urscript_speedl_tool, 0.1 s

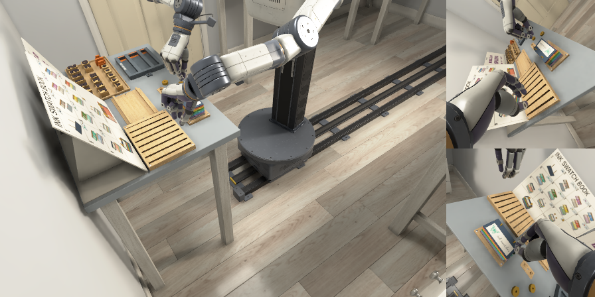R -177 550 874, 1 100 1, -56 1 -83, 0, tips 15 40 124, 17 52 126, 7 44 63, -10 43 57, -22 42 51. L -154 528 630, -31 95 -8, 53 10 -84, 13, tips 15 -33 125, 24 -60 125, 7 -61 126, -10 -40 66, -21 -39 60. Base. Camera 1467, -5 72 69, 100 6 0

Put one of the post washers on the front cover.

speedl(in_tool([0.118, 0.037, 0.062, 0.29, 0.01, 0.72]), a=5) # right
rq_move(254) # right
set_thumb([0.000, 0.000, 0.000]) # right
set_index([0.000, 0.000, 0.000]) # right
set_middle([0.000, 0.000, 0.000]) # right
set_ring([0.000, 0.000, 0.000]) # right
set_little([0.000, 0.000, 0.000]) # right
speedl(in_tool([0.000, 0.000, 0.000, 0.00, 0.00, 0.00]), a=5) # left
rq_move(219) # left
set_thumb([0.000, 0.000, 0.000]) # left
set_index([0.000, 0.000, 0.000]) # left
set_middle([0.000, 0.000, 0.000]) # left
set_ring([0.000, 0.000, 0.000]) # left
set_little([0.000, 0.000, 0.000]) # left
set_base([0.000, 0.000, 0.00])
